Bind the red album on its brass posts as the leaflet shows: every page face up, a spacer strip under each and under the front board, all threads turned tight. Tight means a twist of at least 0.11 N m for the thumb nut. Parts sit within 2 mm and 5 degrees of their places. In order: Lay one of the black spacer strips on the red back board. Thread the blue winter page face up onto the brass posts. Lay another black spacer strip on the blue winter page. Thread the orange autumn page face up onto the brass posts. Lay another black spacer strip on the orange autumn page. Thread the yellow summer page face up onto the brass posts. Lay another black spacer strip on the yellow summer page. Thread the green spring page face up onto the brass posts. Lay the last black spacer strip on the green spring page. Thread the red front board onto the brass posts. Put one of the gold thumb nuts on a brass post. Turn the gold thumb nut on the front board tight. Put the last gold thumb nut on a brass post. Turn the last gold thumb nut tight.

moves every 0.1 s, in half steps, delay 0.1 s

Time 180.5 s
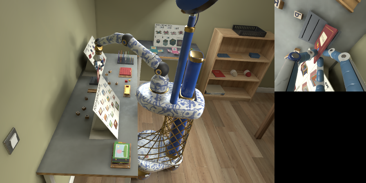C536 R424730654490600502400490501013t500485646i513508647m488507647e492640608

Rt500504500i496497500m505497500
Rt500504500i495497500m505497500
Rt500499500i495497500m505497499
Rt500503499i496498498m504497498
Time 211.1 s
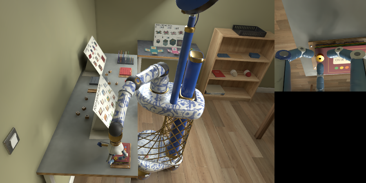C536 R484753428499600499552501585035t500475632i522513633m478513633e505667503

hold
hold
Rt500502500i499499500m501500500
R500502500t500505500i496497500m504498500
R503504499t500505500
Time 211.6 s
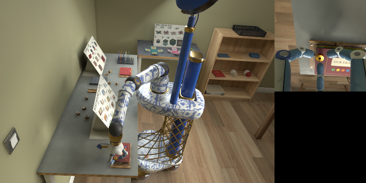C536 R484753428499600499543501590034t500475632i522513633m478513633e505668503

R503506499t500504500i496498500m504497500
Rt500503500i496498500m504497500
R500502500500504500500t500503500i496498500m504497500
R500502500500508500500t500503500i496498500m505498500
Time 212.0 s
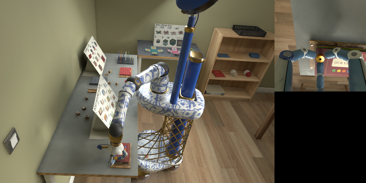C536 R484754427499600499543501590025t500480633i518510633m482510633e505668503

R500502500500526500500t500504500i496497500m505498500
R500500500500554500500t500504500i496497500m500501500
R500500500500578500500t500499500i499500500m501499500e501502498
R500500500500594500500t500502498i495498496m505496496
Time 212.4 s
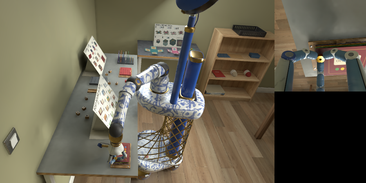C536 R484755427499600499562501578016t500484633i514507633m486509633e506668502

R500500500500602500500t500505496i491497493m510493493
R501500498502602501500t500507495i489495492m512493492
R500498500501602503500
R500498500499604502500t500505497m510493493
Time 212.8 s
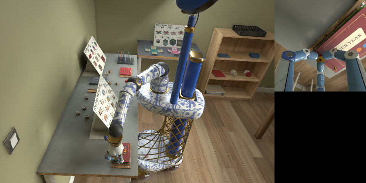C536 R484755427499600500597501526014t500485631i514506632m487508632e507668502

R500496500500584500500
R500498500500554500500
R500498500500538500500i488497493
R498498499500534500500
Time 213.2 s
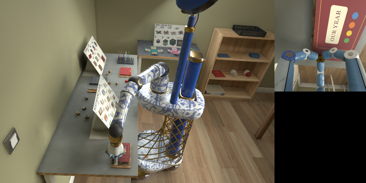C536 R484755427499600500590501456013t500485631i514505632m488508632e508666501

R498498499500534500500t500504497i491499495m507495495
R500498500500536500500
R500498500500554500500t500505497i489498494m508494494
R498498499500582500500m509493493
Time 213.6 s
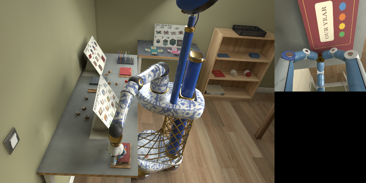C536 R484755427499600500575500434014t500485631i514505632m487508632e509666501

R498498499502598501500i488498493
R498498499502604501500
R500498500499604502500t500506496
R498498499499604502500e503494499
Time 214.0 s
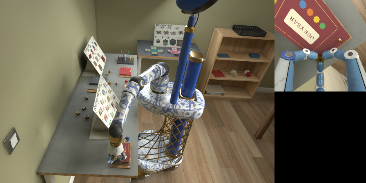C536 R484755427500600500515500401013t500485632i514505632m487507632e511665499

R498498499500606500500
R498498499500604500500
R499498502500602500500
R499498502500604500500
